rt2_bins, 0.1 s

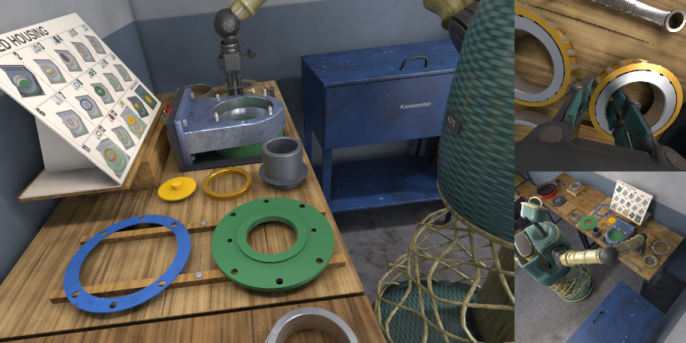R 709 -504 890, 1 -3 -100, -18 98 -3, 35. Base. Camera 481 559 1266, 14 -82 -55, -99 -11 -9

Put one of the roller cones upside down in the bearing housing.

0 128 136 147 128 128 128 198 128 128 128
